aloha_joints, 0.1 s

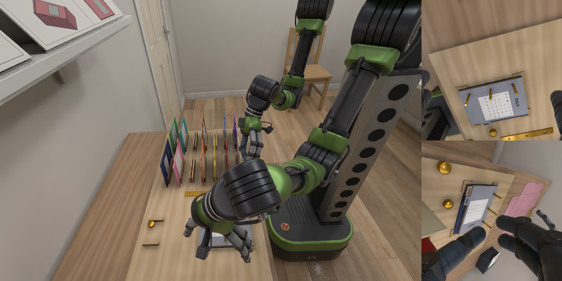R joints -54 18 107 -11 -100 -52, 413 285 965, 15 79 -59, -43 59 69, 11, tips 0 -15 146, 12 13 147, -12 14 147. L joints 44 31 95 37 -103 132, 527 558 963, 0 -2 -100, 94 -35 0, 126, tips 0 75 145, 12 -74 147, -12 -74 147. Torso joints 583. Base. Camera 505 800 1452, 4 -79 -62, -100 0 -7
[0.766, 0.535, 1.652, 0.648, -1.793, 2.303, 1.00, 0.000, 0.075, 0.145, 0.012, -0.074, 0.147, -0.012, -0.074, 0.147, -0.944, 0.316, 1.867, -0.186, -1.742, -0.902, 0.09, 0.000, -0.015, 0.146, 0.012, 0.013, 0.147, -0.012, 0.014, 0.147, 0.583, 0.000, 0.000, 0.000]

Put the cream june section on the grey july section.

[0.766, 0.535, 1.652, 0.648, -1.793, 2.302, 1.00, 0.000, 0.075, 0.145, 0.012, -0.074, 0.147, -0.012, -0.074, 0.147, -0.875, 0.286, 1.947, -0.201, -1.726, -1.276, 0.09, 0.000, -0.015, 0.146, 0.012, 0.013, 0.147, -0.012, 0.013, 0.147, 0.583, 0.000, 0.000, 0.000]
